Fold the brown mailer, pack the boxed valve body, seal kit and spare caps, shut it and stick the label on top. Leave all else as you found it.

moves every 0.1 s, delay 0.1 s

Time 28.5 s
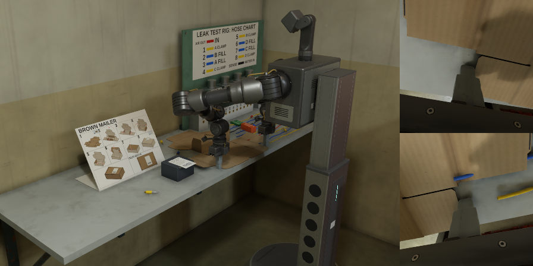C520 R596731828500600500567500574000e619630875 L526731750500600500567500574000e483636715

R496499495 L504499505
R495497495 L504497505
R495492495497500502500 L504492505502500498500
R495488494496500503500 L505487505504500497500
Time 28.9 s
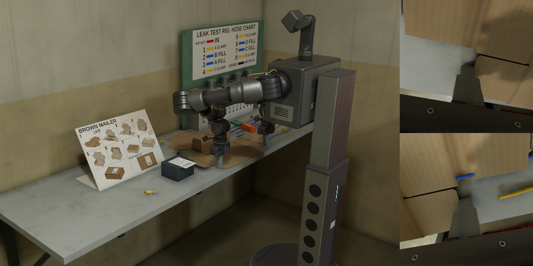C520 R596731827501600502567498574000e616630874 L527731751499600499567501574000e484636718

R494484493496500504500 L507484507504500497500
R492482491496500504500 L507482509504500497500
R490481489495500505500 L509481511505500495500
R491484490494500505500 L508484510506500495500
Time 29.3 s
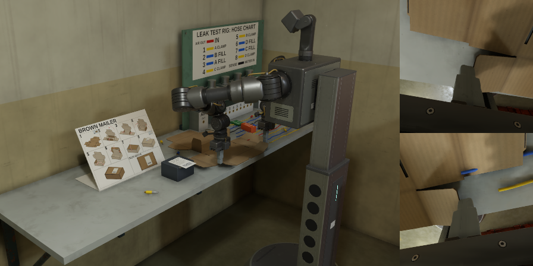C520 R595724826498600498567503574000e619626876 L528723752502600503567497574000e482632716

R501498502498500502500 L498498498502500498500
R512511514502500498500 L487512486498500502500
R512511514 L487511487497500502500
R505503505501500499500 L495503495499500501500
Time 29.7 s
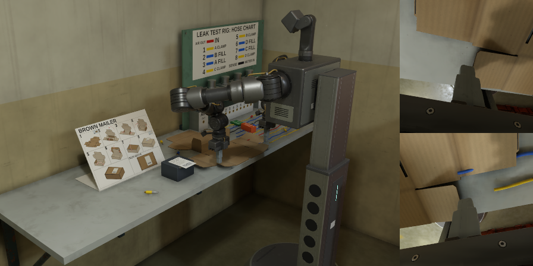C520 R597724828498600497567504574000e622625878 L526724749503600503567496574000e481631712

hold
hold
R500500500
hold
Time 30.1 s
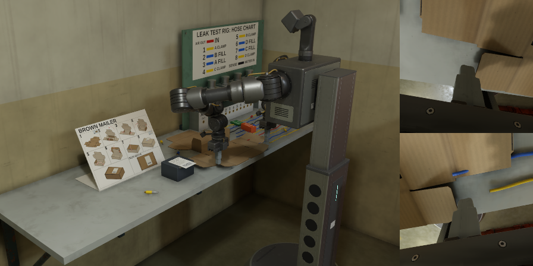C520 R598724829498600498567503574000e623625878 L525724749502600503567496574000e481631711

R500505500 L500505500
R499512499e497508498 L500513500e501506500
R497515497e493509495 L501516502
R495512495501500499500e487508492 L503512504499500501500
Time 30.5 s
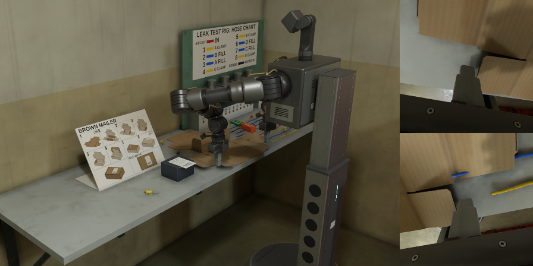C520 R597727829498600498567503574000e623627878 L525728749502600503567496574000e481633711

R494504494502500498500e484504492 L505504506498500502500
R494495494502500499500e485498493 L505495506
R494487493500500501500e490491496 L506486507500500500500
R492481490497500503500 L509480510504500497500
